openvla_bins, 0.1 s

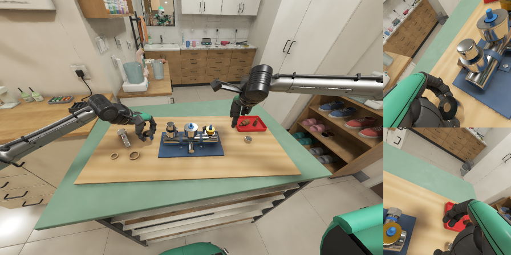R 169 -31 513, -2 74 67, 26 -64 72, 50, tips 15 15 125, 24 80 126, 7 79 125, -10 40 66, -21 39 60. L -188 30 549, -1 74 67, -42 61 -68, 37, tips 15 -20 124, 24 -72 126, 6 -72 125, -10 -41 59, -21 -41 53. Base. Head -11 36. Camera 1332, 2 -74 -67

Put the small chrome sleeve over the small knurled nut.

140 136 135 127 106 108 132 128 128 128 128 128 128 128 128 128 128 128 128 128 128 128 132 116 118 128 128 128 60 128 128 128 128 128 128 128 128 128 128 128 128 128 128 128 128 128 128 128 128
